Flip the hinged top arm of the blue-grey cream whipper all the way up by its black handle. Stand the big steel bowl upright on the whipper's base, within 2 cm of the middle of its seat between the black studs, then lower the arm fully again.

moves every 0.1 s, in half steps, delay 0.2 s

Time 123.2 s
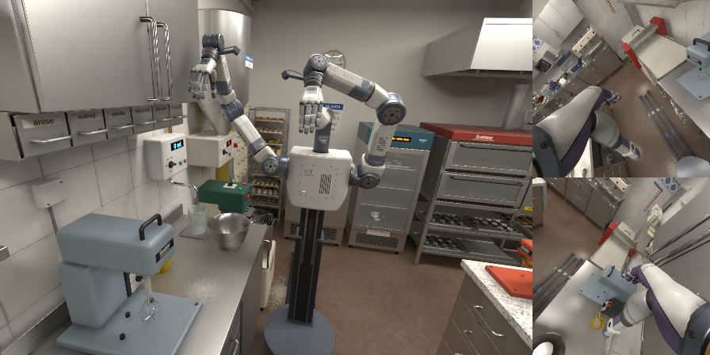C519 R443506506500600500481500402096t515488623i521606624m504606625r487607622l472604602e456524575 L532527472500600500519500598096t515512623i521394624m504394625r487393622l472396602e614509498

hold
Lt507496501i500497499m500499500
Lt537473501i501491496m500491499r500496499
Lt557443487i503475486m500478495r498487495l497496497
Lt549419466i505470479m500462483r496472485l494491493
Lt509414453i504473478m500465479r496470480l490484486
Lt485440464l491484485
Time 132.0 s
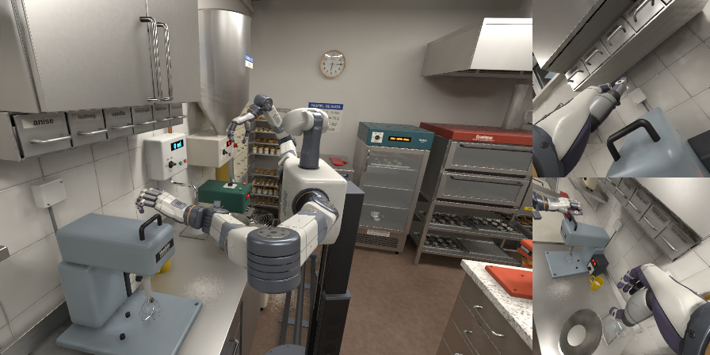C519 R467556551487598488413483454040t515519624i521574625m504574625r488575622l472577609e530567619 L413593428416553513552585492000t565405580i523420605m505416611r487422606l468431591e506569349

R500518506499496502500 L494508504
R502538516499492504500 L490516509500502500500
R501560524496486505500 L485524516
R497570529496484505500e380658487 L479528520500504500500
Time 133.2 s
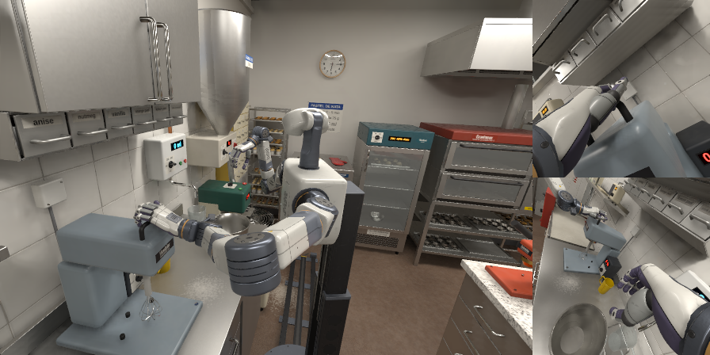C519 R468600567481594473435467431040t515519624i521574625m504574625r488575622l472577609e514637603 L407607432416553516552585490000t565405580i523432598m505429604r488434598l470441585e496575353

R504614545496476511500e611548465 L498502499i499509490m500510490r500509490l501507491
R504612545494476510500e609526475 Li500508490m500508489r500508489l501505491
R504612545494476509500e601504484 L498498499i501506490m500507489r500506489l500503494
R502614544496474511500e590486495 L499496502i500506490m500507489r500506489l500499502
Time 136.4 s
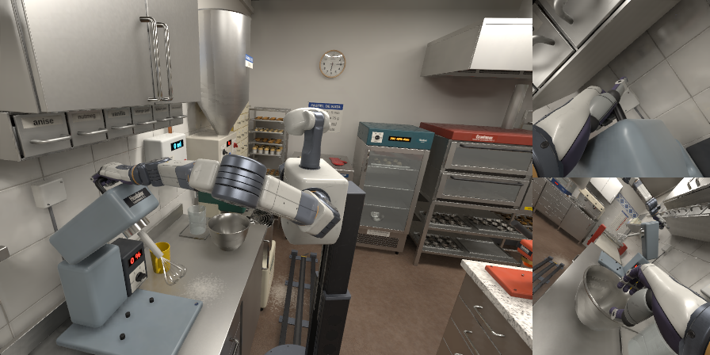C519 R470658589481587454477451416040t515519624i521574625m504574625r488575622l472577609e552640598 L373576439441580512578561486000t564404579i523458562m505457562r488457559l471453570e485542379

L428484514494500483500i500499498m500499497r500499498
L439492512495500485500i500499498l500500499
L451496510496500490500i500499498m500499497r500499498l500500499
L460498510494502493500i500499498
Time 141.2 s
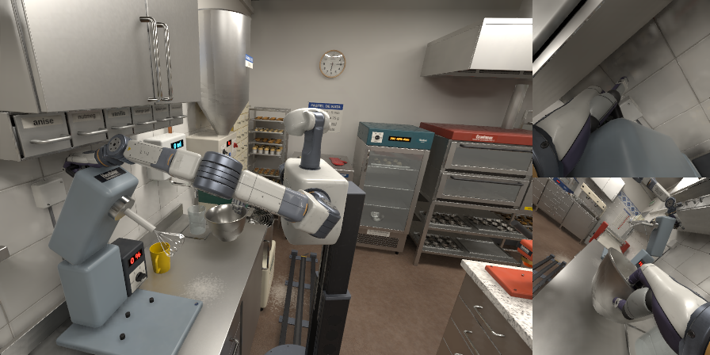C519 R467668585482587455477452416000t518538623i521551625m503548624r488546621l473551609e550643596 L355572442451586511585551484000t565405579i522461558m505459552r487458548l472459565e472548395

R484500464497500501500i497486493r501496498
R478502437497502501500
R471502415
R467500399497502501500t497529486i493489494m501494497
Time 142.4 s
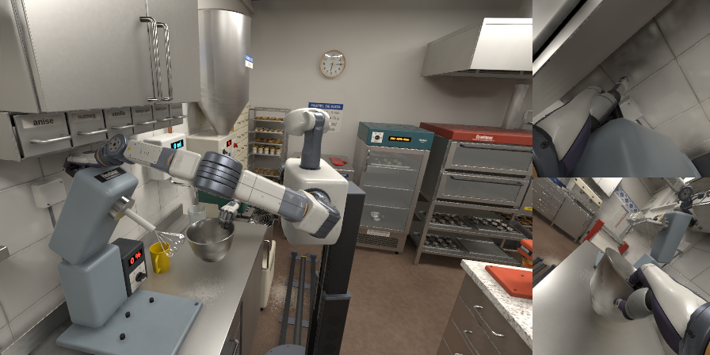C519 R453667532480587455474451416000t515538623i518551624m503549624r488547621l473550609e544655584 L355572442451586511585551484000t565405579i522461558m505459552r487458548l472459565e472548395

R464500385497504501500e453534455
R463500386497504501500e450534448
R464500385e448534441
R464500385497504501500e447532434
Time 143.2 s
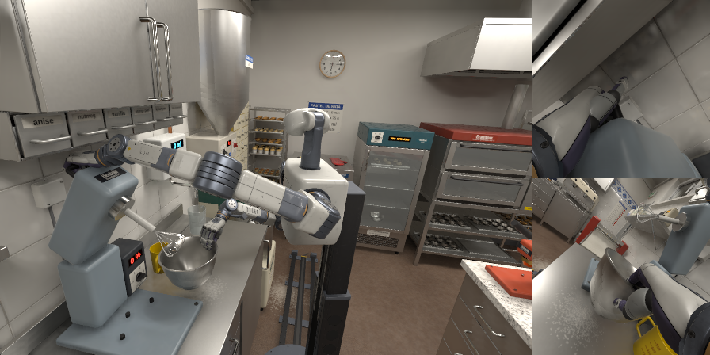C519 R442667489478587456471451418000t515538623i518551624m503549624r488547621l473550609e524667563 L355572442451586511585551484000t565405579i522461558m505459552r487458548l472459565e472548395

R452504388499502502500e435504437
R443506393e420492457
R439508400e409482474
R440508412i500484492l500499499e410474483
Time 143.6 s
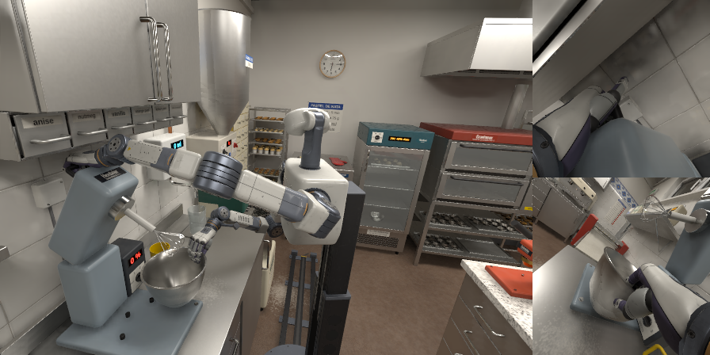C519 R432668464478587456470451418000t515537623i519551625m504548625r487547621l473550609e511668550 L355572442451586511585551484000t565405579i522461558m505459552r487458548l472459565e472548395

R447510423e419472487
R458518442i499485492r501497499l500499500e438474493
R468526461i497488494m501493496l499500500e458480498
R479532483e481490503
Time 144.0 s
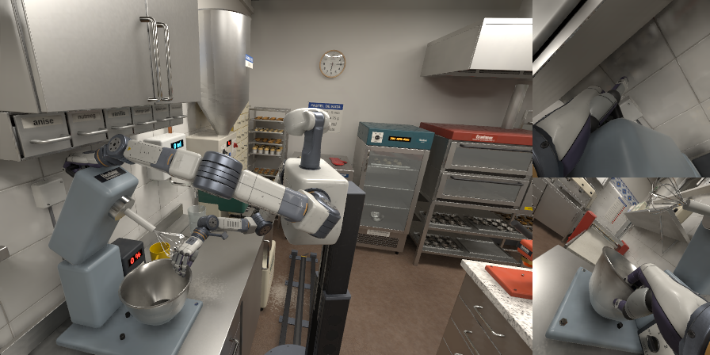C519 R424669450478587456471451418000t515537623i523550624m504548624r487547621l473550609e495663547 L355572442451586511585551484000t565405579i522461558m505459552r487458548l472459565e472548395

R488532497
R493526501i498485493l500499500
R495520502
hold
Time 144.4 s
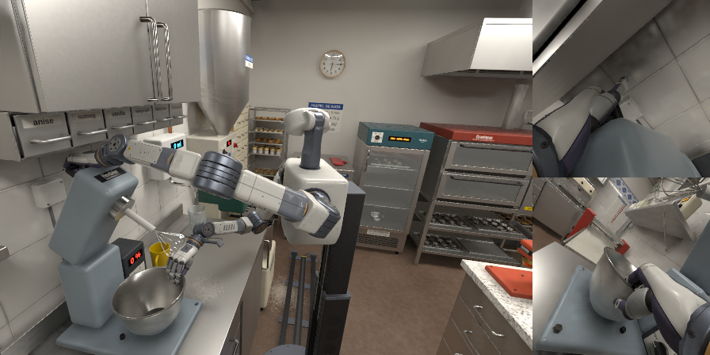C519 R422675448477587456470451418000t516537623i524551625m505549625r487547621l473550609e493662547 L355572442451586511585551484000t565405579i522461558m505459552r487458548l472459565e472548395

R495508502498500499500t498527487i495488494r501496498
R495506502
hold
Ri496486493l501498499
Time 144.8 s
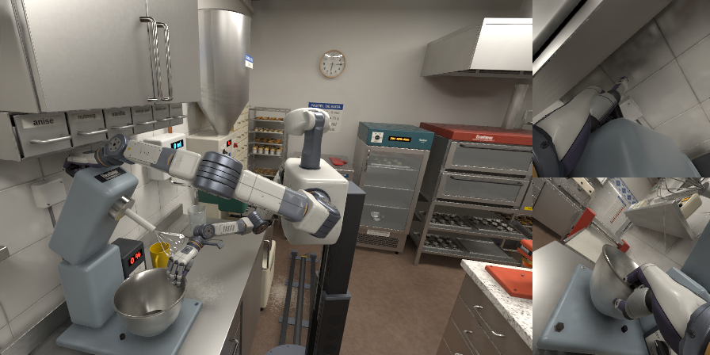C519 R422675447477587456470450418000t515538623i524551625m505549625r487547622l473550609e493662547 L355572442451586511585551484000t565405579i522461558m505459552r487458548l472459565e472548395

R495500502
Rt499526488i497484493m499492495
R493500501497500501500
R493502501
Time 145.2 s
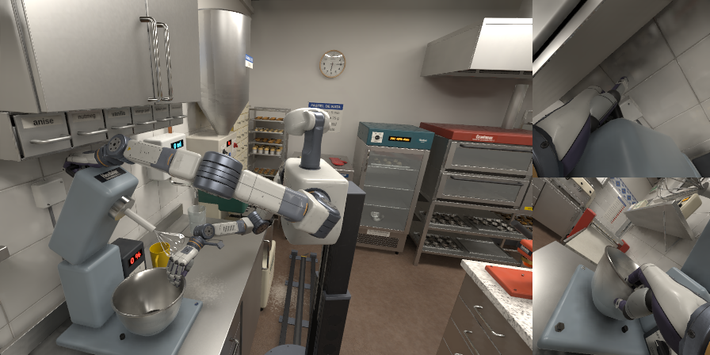C519 R423675448477587456471450418000t514538623i522552625m504549625r487547621l473549609e493662547 L355572442451586511585551484000t565405579i522461558m505459552r487458548l472459565e472548395

Rt500527488i496486493l501500500
hold
hold
Rt499528487i493490495l498499500
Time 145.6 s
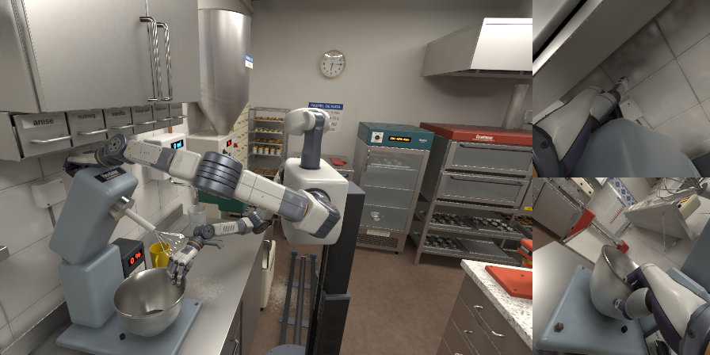C519 R422675448477586455471450419000t516536624i527549624m502548624r487547622l474550609e493662547 L355572442451586511585551484000t565405579i522461558m505459552r487458548l472459565e472548395

hold
Rt500528487i494487494r501495497
Ri496484492m503492495l500498499
R495504502500500500500t500519492i497488494m502494496r501497498l500499500
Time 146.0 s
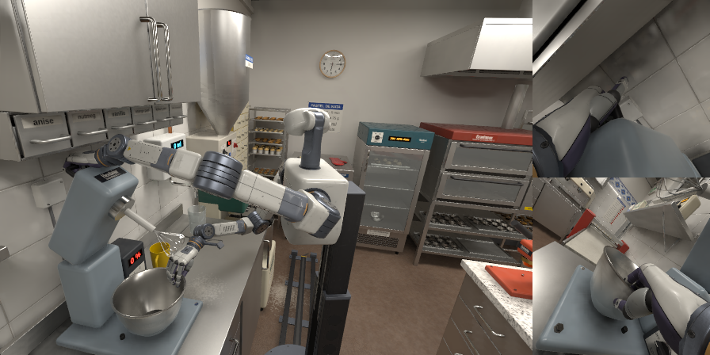C519 R422675447477586455471450419000t515538623i523551625m502548624r487547621l473549609e493662547 L355572442451586511585551484000t565405579i522461558m505459552r487458548l472459565e472548395

Rt500506498i498497499m500498499r500499500l500501500
Rt500499500i500502500m498501500r500502500l500502500
Rt500497500i501503500m499503500r500504500l500504500
Rt500495500i501506500m499507500r499506500l500506500
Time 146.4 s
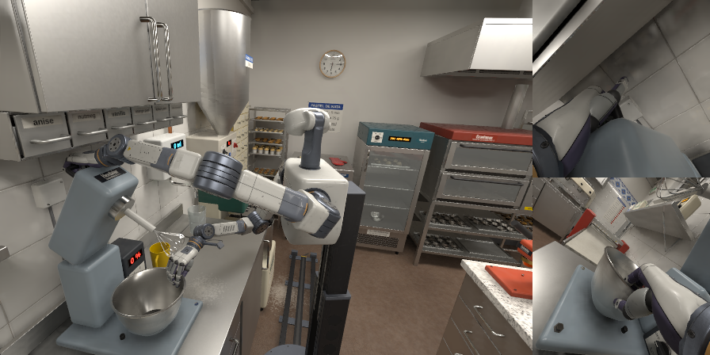C519 R422675447477586455471450419000t515537623i523553625m502550625r487548622l473550609e493662547 L355572442451586511585551484000t565405579i522461558m505459552r487458548l472459565e472548395

Rt500491501i500510500m499513501r500511500l499513501
Rt500495501i499510500m501511501r501508499l499510500
Rt500499501i498504500m502506500r501509500l500507500
R495500502501500498500t500495500i498506500m502508500r500510500l500510500
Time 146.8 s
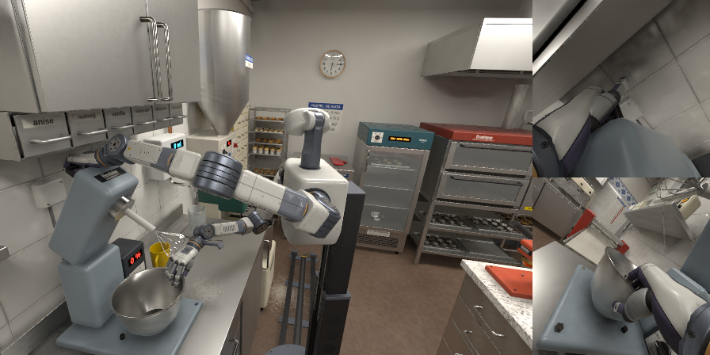C519 R422675447477586455471450419019t515529624i523564625m502563625r488559621l472562609e493662547 L355572442451586511585551484000t565405579i522461558m505459552r487458548l472459565e472548395

R496490505t500487500i499512500m501514500r500514501l500515500
R499476508503500499500l500514500
R502460512r500510500
R504444517501500498500
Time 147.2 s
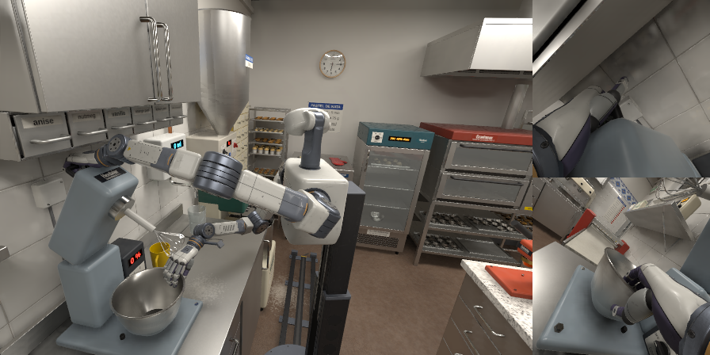C519 R423672448477587456471451418042t515518624i521575625m504576625r488573622l473578609e493662548 L355572442451586511585551484000t565405579i522461558m505459552r487458548l472459565e472548395

R512430529r500503500
R522428541
R533440556
R539460563
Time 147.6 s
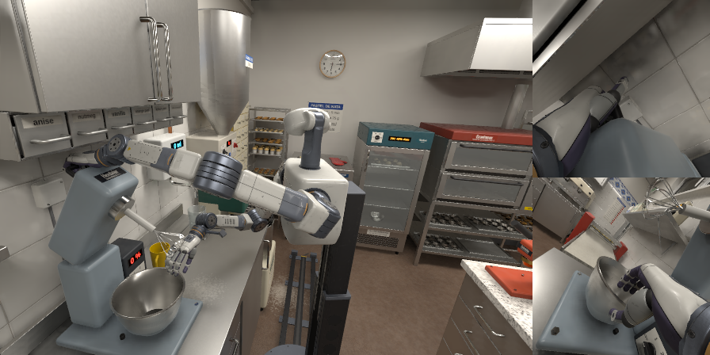C519 R427658454477587456470451418045t515516624i521576625m504577625r487577622l473579609e491661552 L355572442451586511585551484000t565405579i522461558m505459552r487458548l472459565e472548395

R533476556
R521486539
R508494523
hold
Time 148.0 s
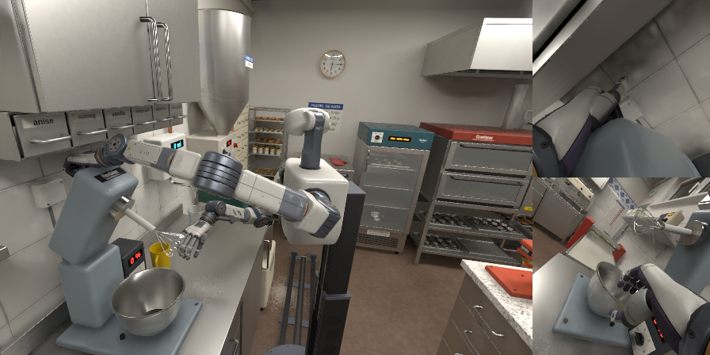C519 R434653463477587456470451418045t515516624i521576625m504577625r487577622l473579609e495660561 L355572442451586511585551484000t565405579i522461558m505459552r487458548l472459565e472548395

R496502505
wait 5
R490504503
R488506504
hold
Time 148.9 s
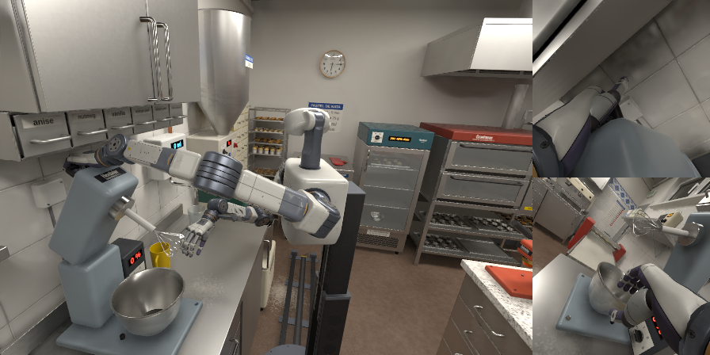C519 R434653464477587456470451418045t515516624i521576625m504577625r487577622l473579609e496660563 L355572442451586511585551484000t565405579i522461558m505459552r487458548l472459565e472548395

hold
hold
L500504500
L512506498495498496500
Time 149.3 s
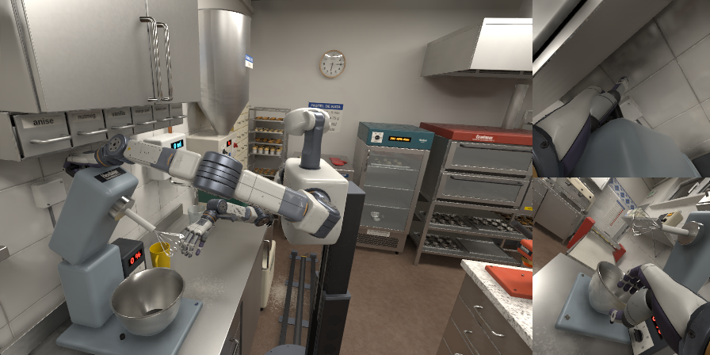C519 R434653465477587456470451418045t515516624i521576625m504577625r487577622l473579609e496660563 L355572442451586511585551484000t565405579i522461558m505459552r487458548l472459565e472548395

L530508495496498500500
L553512491497498507500i500499500m500499501r500500501
L581520485499498514500i500499500
L600530482500498522500i500499500r500499501
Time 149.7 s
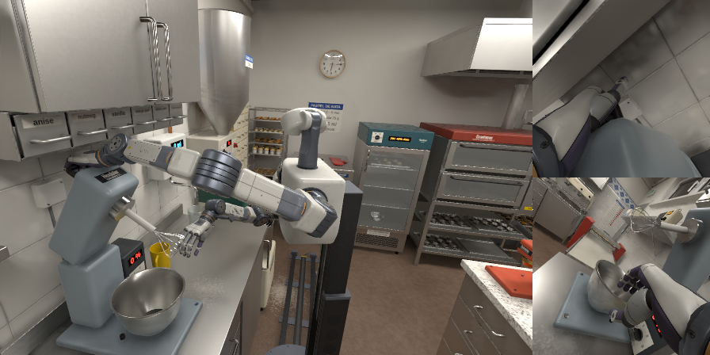C519 R432654465478587456470451418045t515516624i521576625m504577625r487577622l473579609e496660563 L360572441450586511584551484000t564404579i522460558m505458553r487458550l472459565e476544390

L601540480503498525500i500498499m500498500r500499496l500500499
L595546482505500526500
L588552484506500524500e535570406
L587558483506498524500m500498499l500500499e533576418
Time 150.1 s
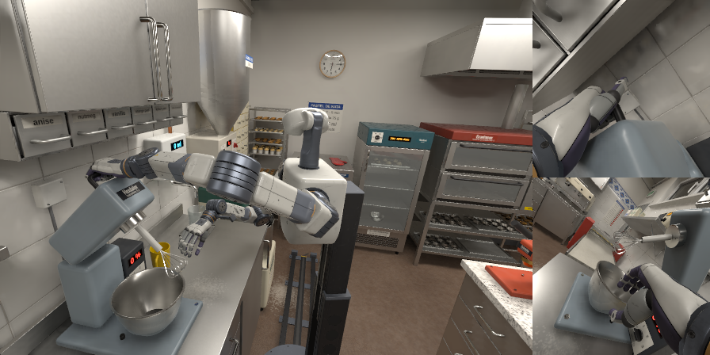C519 R433654465478587456470451418045t515516624i521576625m504577625r487577622l473579609e496660563 L376577438440579511577562485000t565405579i522459557m505457553r488457550l472459564e486546374

L587564483506498524500i500498500e529584428
L581568485506498524500l500500499e525590437
L572570486506498524500e523584447
L565570487506498522500l500500499
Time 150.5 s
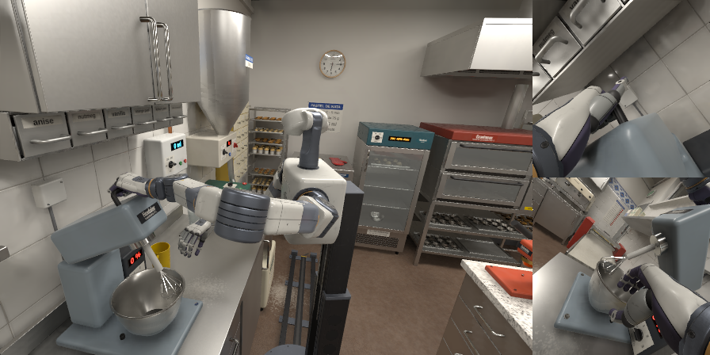C519 R433654465478587456470451418045t515516624i521576625m504577625r487577622l473579609e496660563 L390587436429569513567572486000t565405579i522458557m505456552r488457550l472459564e492560360

L558568489507498520500
L551564490508500518500l500500499
L542556491507500516500
L535550493506498511500l500500499e506546490
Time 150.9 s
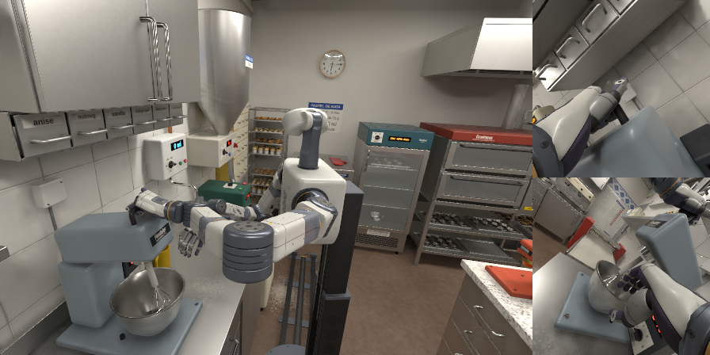C519 R433654465478587456470451418045t515516624i521576625m504577625r487577622l473579609e496660563 L400599434420559515557581487000t565405579i522458557m505456552r488457550l472460563e495574354

L528542494505498509500e501532496
L526536495t496498500l500500499
L521528496505498504500t493497499
L517522496t493496499l500500499
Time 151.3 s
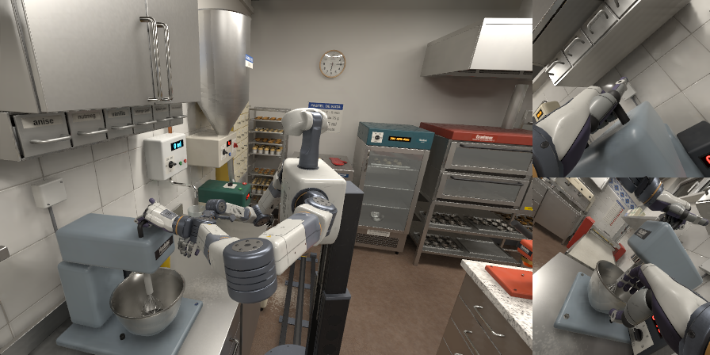C519 R433654465478587456470451418045t515516624i521576625m504577625r487577622l473579609e496660563 L404606433417554515553584488000t564404579i522458557m505456552r488457550l472460563e496580352

L514518497t495497499
Lm500498500l500500499
Lt499500500
Lt503502501l500500499
